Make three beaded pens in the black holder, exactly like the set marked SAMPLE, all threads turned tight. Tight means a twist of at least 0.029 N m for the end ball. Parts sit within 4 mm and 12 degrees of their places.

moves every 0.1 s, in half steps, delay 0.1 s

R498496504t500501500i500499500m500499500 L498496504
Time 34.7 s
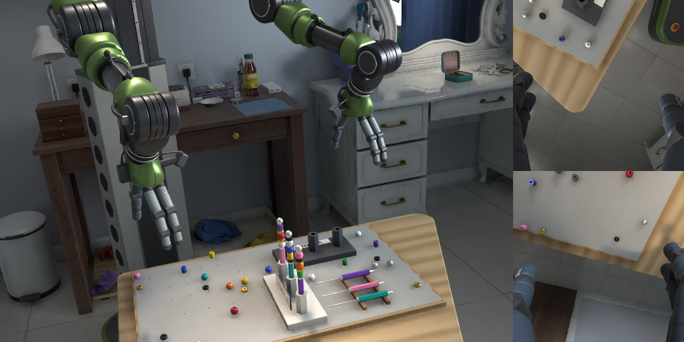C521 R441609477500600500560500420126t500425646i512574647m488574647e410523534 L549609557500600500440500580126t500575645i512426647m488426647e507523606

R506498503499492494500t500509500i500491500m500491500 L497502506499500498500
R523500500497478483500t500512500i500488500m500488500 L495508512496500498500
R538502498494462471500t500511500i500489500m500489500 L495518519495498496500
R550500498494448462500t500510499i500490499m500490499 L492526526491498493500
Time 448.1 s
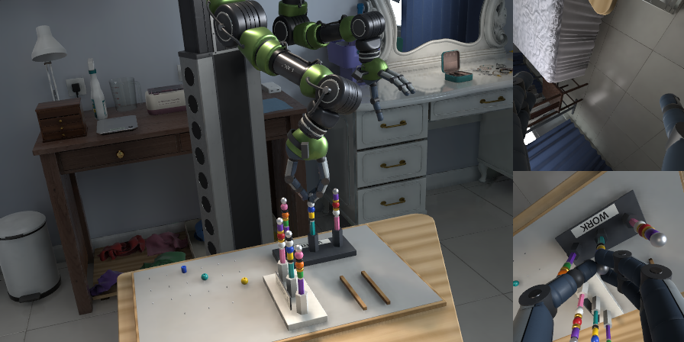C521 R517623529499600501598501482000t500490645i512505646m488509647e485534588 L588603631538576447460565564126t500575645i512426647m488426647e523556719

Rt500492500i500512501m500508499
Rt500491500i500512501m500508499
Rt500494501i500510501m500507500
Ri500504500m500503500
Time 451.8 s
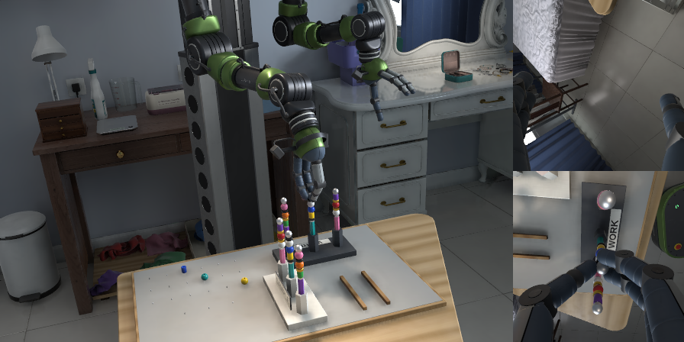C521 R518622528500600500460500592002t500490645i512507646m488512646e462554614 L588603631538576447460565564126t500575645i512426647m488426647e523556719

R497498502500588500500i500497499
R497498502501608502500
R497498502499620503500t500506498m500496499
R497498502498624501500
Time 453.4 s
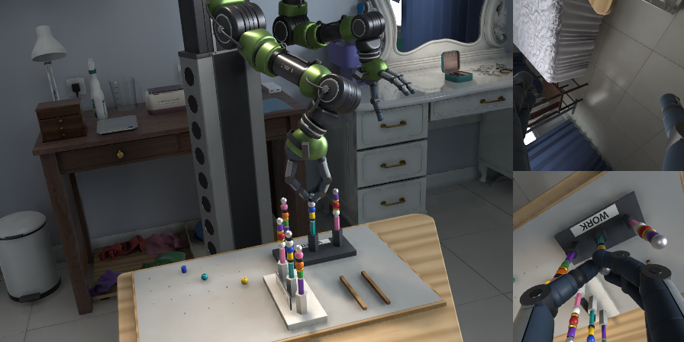C521 R518623529500600500599500483000t500492644i512503644m488513646e485534589 L588603631538576447460565564126t500575645i512426647m488426647e523556720

hold
hold
Ri500502501
hold
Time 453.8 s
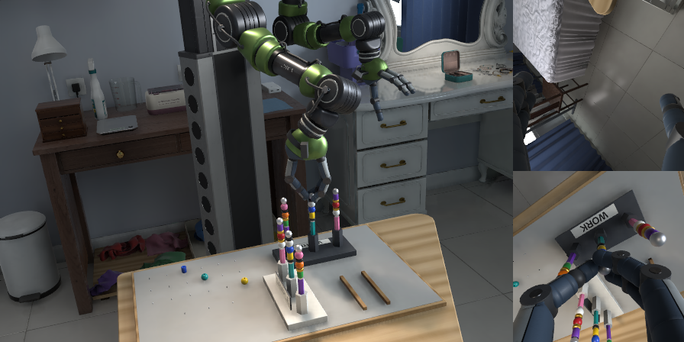C521 R517622529500600500598500482000t500492645i512503644m488513646e485534588 L588603632538576447460565564126t500575645i512426647m488426647e523556720

Rt500503499m500496499
R498498501t500501500i500501500m500499500
Rt500499500m500501500
Rt500498500i500502500m500502500
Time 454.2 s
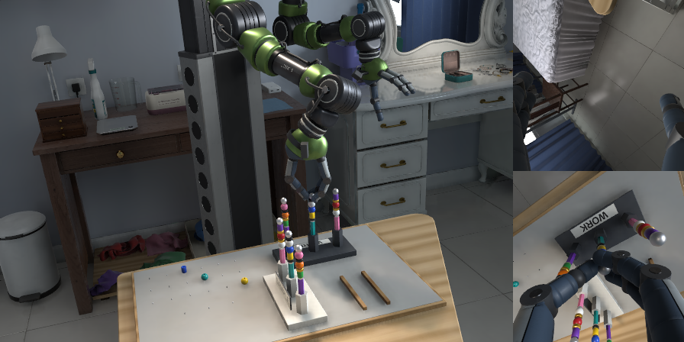C521 R517622529500600501598500482000t500492645i512503644m488513647e485534588 L588603631538576447460565564126t500575645i512426647m488426647e523556720

Rt500496500i500504501m500503500
Rt500495500i500506501m500504500
Rt500493500i500514502m500507500
Ri500515502m500504500
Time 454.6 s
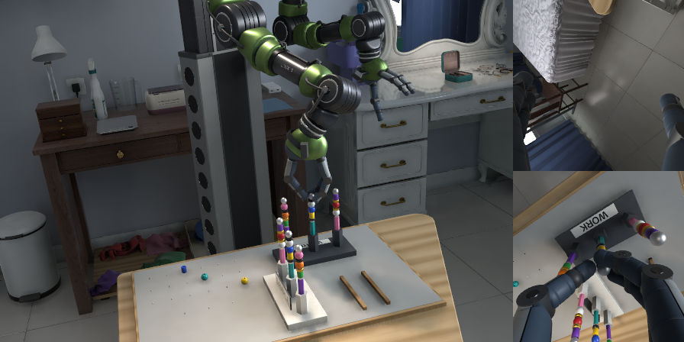C521 R517622529500600500598500482007t500487645i512506645m488517647e485534588 L588603632538576447460565564126t500575645i512426647m488426647e523556719

Rt500496501m500500499
Ri500504501m500498500
R499498503500496500500
R498498501500470500500i500499500
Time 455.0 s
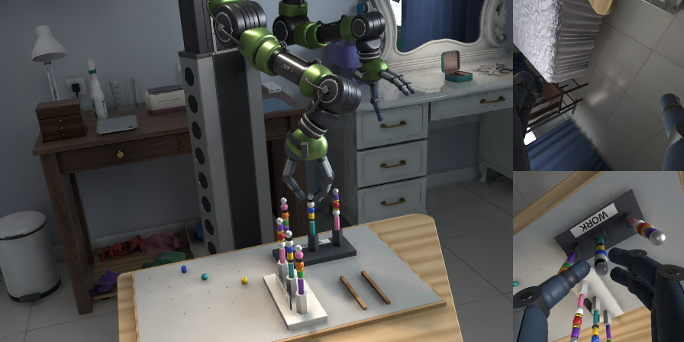C521 R517622529500600501598500482019t500482646i512519646m488519646e485534588 L588603631538576447460565564126t500575645i512426647m488426647e523556720

R498498501500440500500m500499500
R498498501500402500500
R498498501500376500500
R498498501500360500500
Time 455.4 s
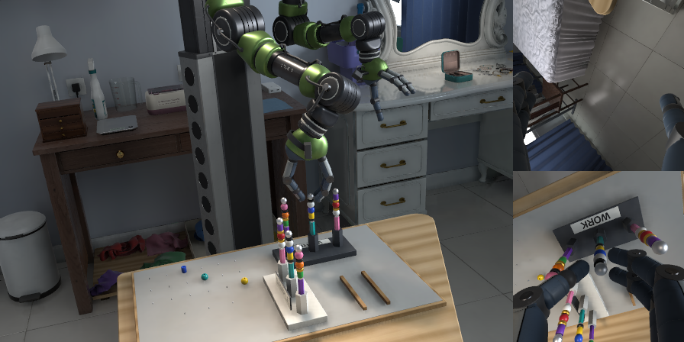C521 R518623529500600501599500514019t500482646i512518646m488518647e482540595 L588603631538576447460565564126t500575645i512426647m488426647e523556720

R498498501497352499500
R498498501497348499500
R498498501497350499500
R497496499497364499500
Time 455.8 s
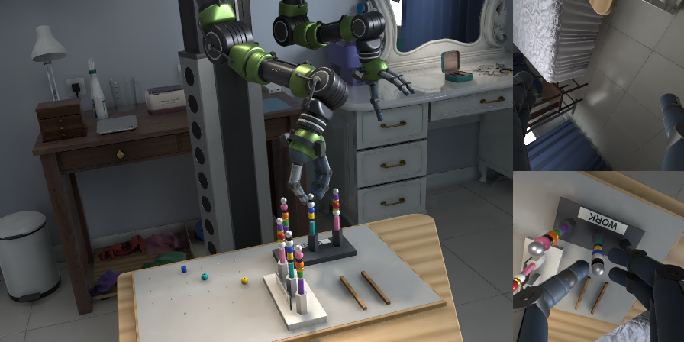C521 R518623529500600502560498580019t500482646i512518646m488518647e472549607 L588603632538576447460565564126t500575645i512426647m488426647e523556719

R499496498497384499500
R499496498496420498500
hold
hold
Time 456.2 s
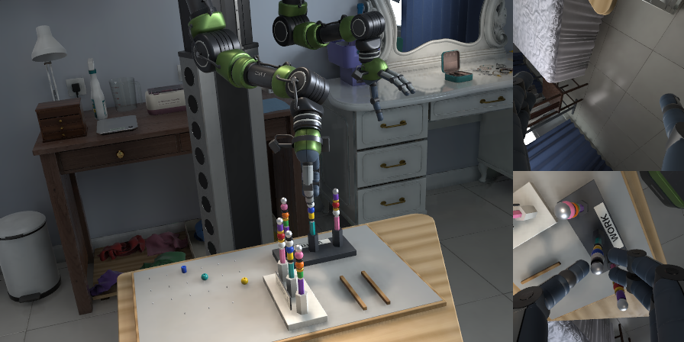C521 R518622528499600501506499600019t500482646i512518646m488518647e466553612 L588603631538576447460565564126t500575645i512426647m488426647e523556719

hold
hold
hold
Rt500505500i500496500m500496500
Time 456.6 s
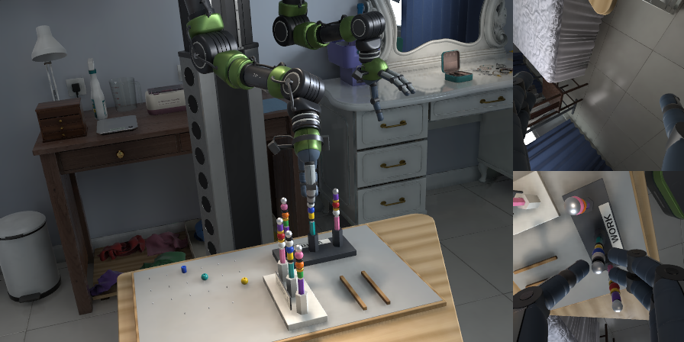C521 R518622528500600501501499600019t500482646i512518646m488518647e466553613 L588603631538576447460565564126t500575645i512426647m488426647e523556719

Rt500506500m500495500
Rt500506500i500496500m500495500
Rt500506500i500495500m500495500
Rt500506500m500495500
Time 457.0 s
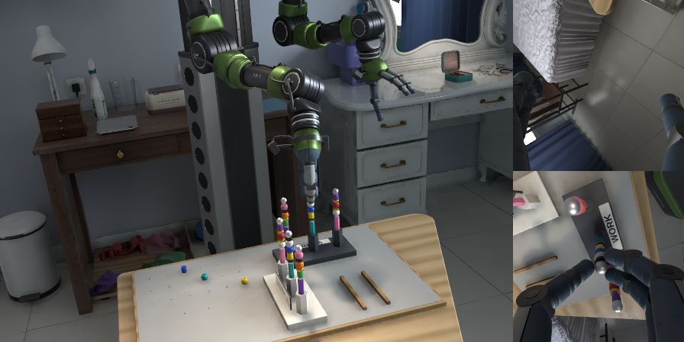C521 R518622528500600501501499600007t500488646i512514646m488513647e465553613 L588603631538576447460565564126t500575645i512426647m488426647e523556719

Rt500506500i500495500m500495500
Rt500501499i500495500m500499499
Rt500504498i500498499m500497498
Rt500508496i500496498m500494497
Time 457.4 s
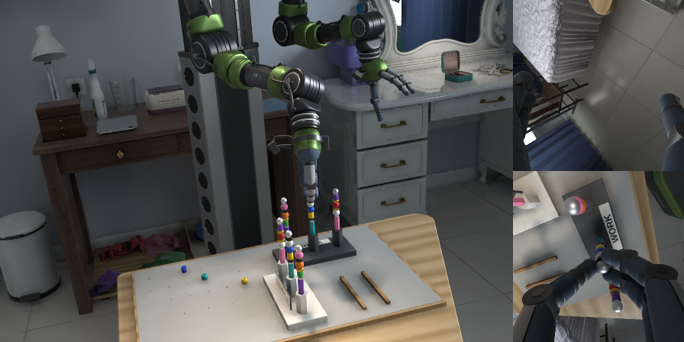C521 R518622528500600501501499600004t500490646i512511647m488511647e465553613 L588603632538576447460565564126t500575645i512426647m488426647e523556719

Rt500507497i500498498m500495498
R498498501498502501500i500497499
R498498501498520501500
R498498504498540501500i500496498
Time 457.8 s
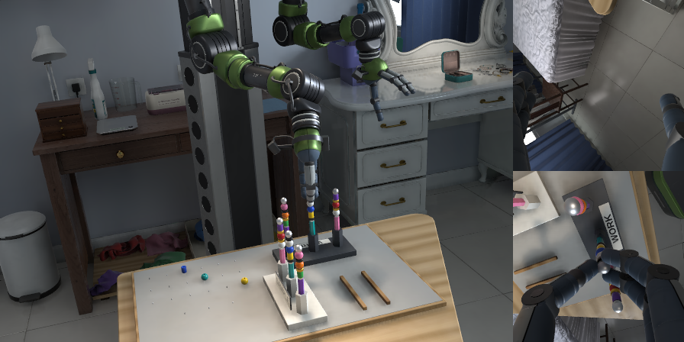C521 R518622528500600500503500600002t500492645i512511647m488511646e466553613 L588603631538576447460565564126t500575645i512426647m488426647e523556719

R498498504500558500500
R498498501500564500500
R500498500498550501500
R498498501498530501500
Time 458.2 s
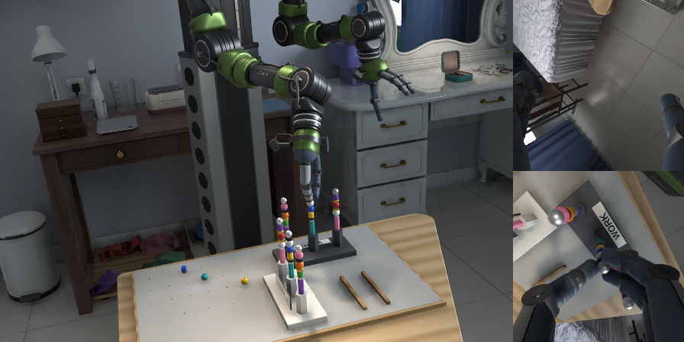C521 R518622528500600500533500594001t500492645i512511646m488511646e469551610 L588603631538576447460565564126t500575645i512426647m488426647e523556719

hold
hold
hold
hold
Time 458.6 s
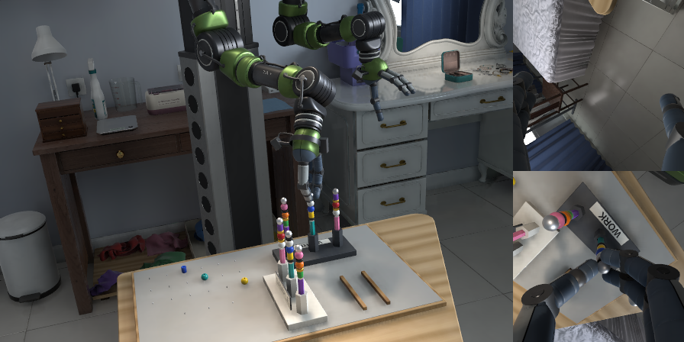C521 R518622528500600500538500592001t500492645i512511646m488511646e470551610 L588603632538576447460565564126t500575645i512426647m488426647e523556719

hold
hold
R499500503
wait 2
R498500504500534500500
R498500504500564500500
R498500504500564500500
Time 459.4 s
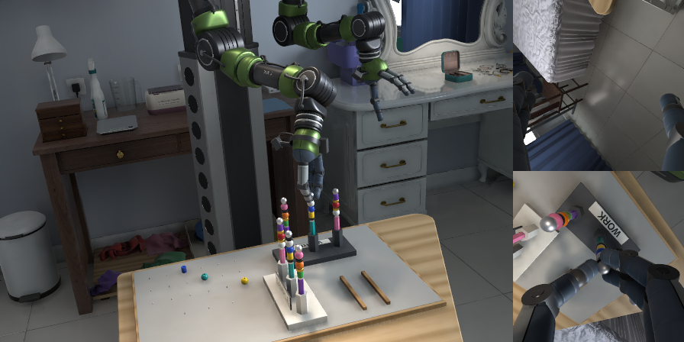C521 R518623528500600500549500587001t500492645i512510645m488511646e471550608 L588603632538576447460565564126t500575645i512426647m488426647e523556719

R498498504500544500500t500506497m500495498
Rt500507497i500497499m500494498
Rt500505498i500499500m500496499
Rt500505498i500499500
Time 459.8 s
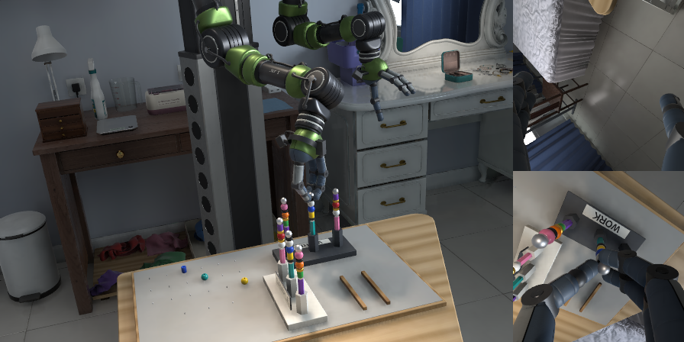C521 R517623529500600500564500576001t500492645i512509645m488511646e473549606 L588603631538576447460565564126t500575645i512426647m488426647e523556719

Rt500506498i500498500m500495499
R499498503500506500500t500507497m500494498
R499498503500534500500
R499498503500562500500t500506498
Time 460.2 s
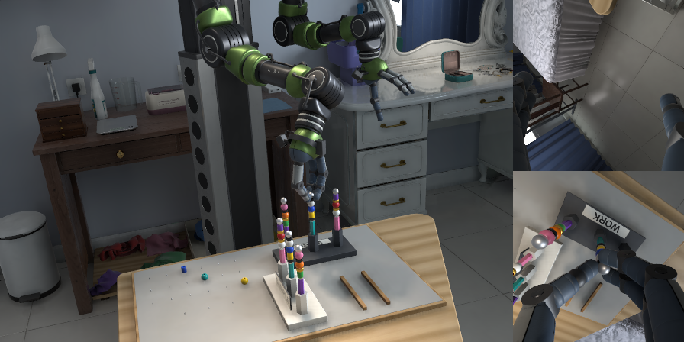C521 R517623529500600500568500573000t500492645i512508646m488511647e474548605 L588603631538576447460565564126t500575645i512426647m488426647e523556719

R498498504500562500500t500505498i500499500m500495498
hold
hold
R499498503
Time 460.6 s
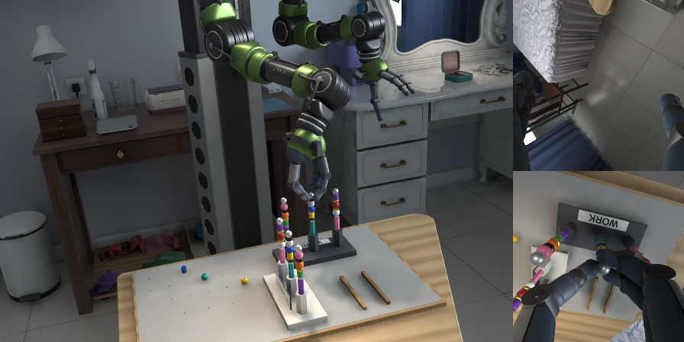C521 R517623529500600500585500553000t500492645i512508646m488511647e477545602 L588603631538576447460565564126t500575645i512426647m488426647e523556719

Rt500506498m500494498
Rt500507497i500499499
R499498503500506500500m500493497
R499498503500536500500
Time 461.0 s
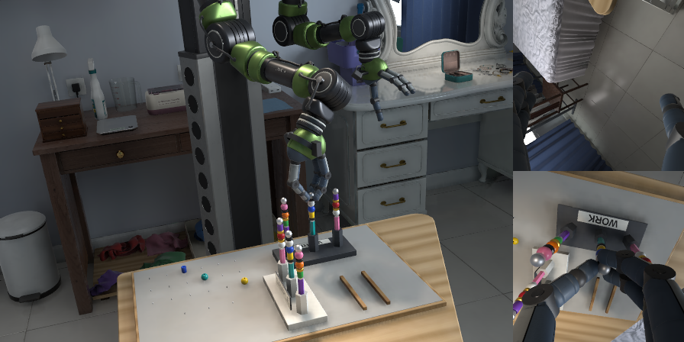C521 R517623529500600500585500553000t500492645i512507645m488511647e477545601 L588603631538576447460565564126t500575645i512426647m488426647e523556720

R499498503500564500500
R499498503500562500500
Rt500505498i500501500m500495498
hold
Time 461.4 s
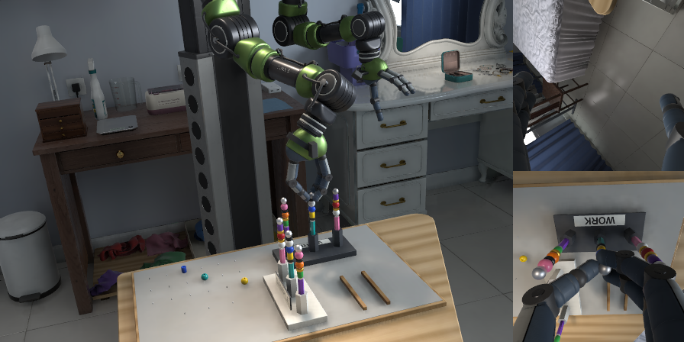C521 R517623529500600500596500527000t500493645i512507645m488511647e481541597 L588603631538576447460565564126t500575645i512426647m488426647e523556719

R498496501500508500500
hold
hold
hold
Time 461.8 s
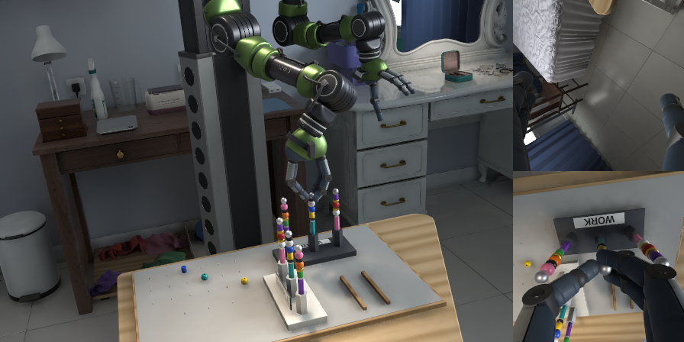C521 R517623529500600500597500523000t500493645i512507645m488512647e481541596 L588603631538576447460565564126t500575645i512426647m488426647e523556720

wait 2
Rm500494498
Rt500506498i500499500
Rm500493498
Rt500504498i500501500m500494498
hold
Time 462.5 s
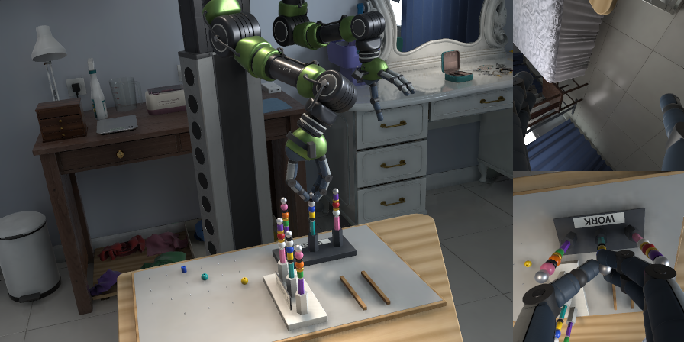C521 R517623529500600500597500523000t500493645i512507645m488512647e481541596 L588603631538576447460565564126t500575645i512426647m488426647e523556719

hold
hold
R499496503500534500500
R499496503500564500500
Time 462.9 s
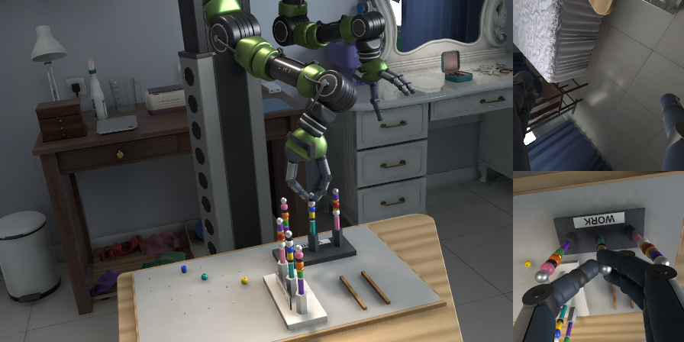C521 R517623529500600500597500523000t500493645i512507645m488512647e481541596 L588603631538576447460565564126t500575645i512426647m488426647e523556719

R499496503500564500500
Rt500505498
R499496503500520500500t500506498i500500501m500493498
Rt500506497m500492497
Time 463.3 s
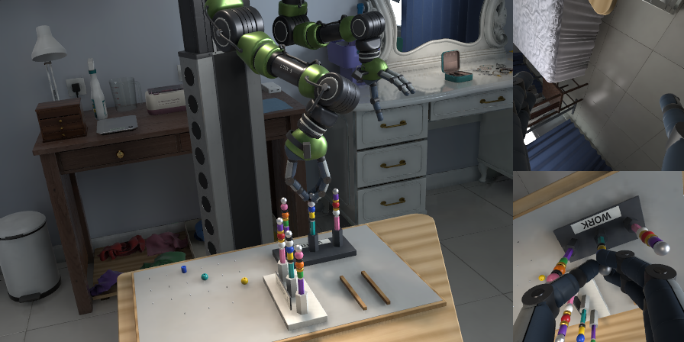C521 R517623529500600500600500495000t500493645i512506644m488512647e484537591 L588603631538576447460565564126t500575645i512426647m488426647e523556719

hold
Ri500501500
hold
hold
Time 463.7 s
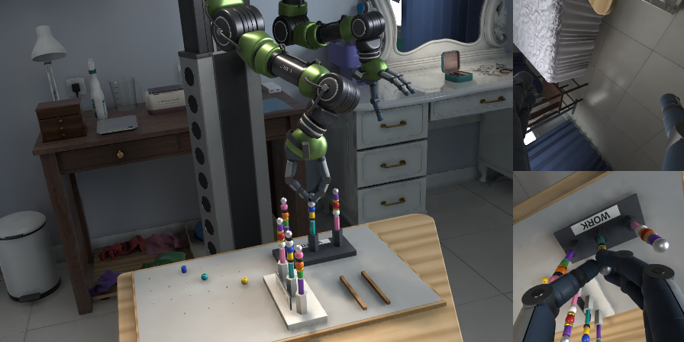C521 R517623529500600500600500492000t500493645i512506645m488512647e484536591 L588603632538576447460565564126t500575645i512426647m488426647e523556720

hold
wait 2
Rt500505498m500494498
Rt500502499i500501500m500498499
Rt500499500m500501500
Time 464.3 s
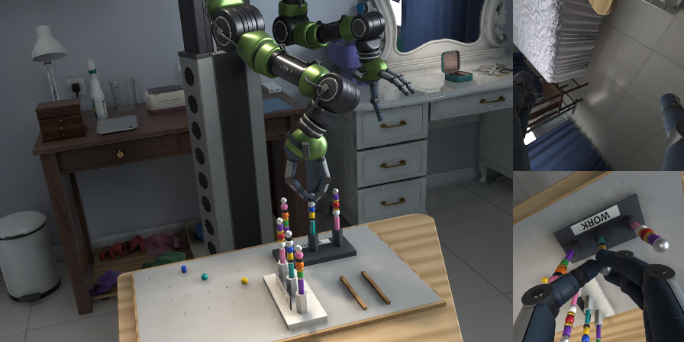C521 R517623529500600500600500492000t500493645i512506645m488512647e484536591 L588603631538576447460565564126t500575645i512426647m488426647e523556719

Rt500498500i500502500m500502500
Rt500497500i500504501m500503500
Rt500496500i500506501m500503500
Rt500492500i500511501m500505499
